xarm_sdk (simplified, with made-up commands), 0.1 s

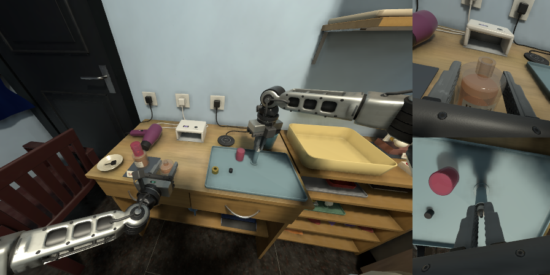R 473 -358 847, 0 0 -100, -7 -100 0, 10. L 525 9 807, 89 -45 -7, -45 -89 0, 55. Base. Head -17 36. Camera 124 -26 1212, 77 -24 -59, -29 -96 0
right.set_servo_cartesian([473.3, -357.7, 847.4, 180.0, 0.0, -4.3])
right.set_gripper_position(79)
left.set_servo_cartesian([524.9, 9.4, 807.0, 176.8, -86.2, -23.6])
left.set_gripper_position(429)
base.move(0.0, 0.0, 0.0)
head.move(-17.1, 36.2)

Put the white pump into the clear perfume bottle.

right.set_servo_cartesian([473.3, -357.7, 863.4, 180.0, 0.1, -4.3])
right.set_gripper_position(56)
left.set_servo_cartesian([524.7, 9.6, 807.0, 176.7, -86.2, -23.6])
left.set_gripper_position(351)
